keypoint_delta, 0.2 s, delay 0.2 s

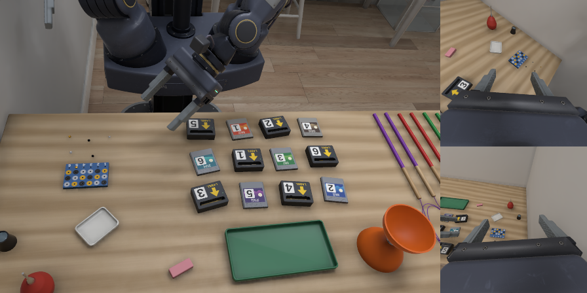R -296 347 495, 15 48 -87, -95 -17 -26, 110. L -49 511 475, -63 61 -48, -68 -14 72, 77. Camera 666, 11 79 61, 99 -14 0

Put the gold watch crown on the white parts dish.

R500500500501500500501500500 L431511466516526520498513515
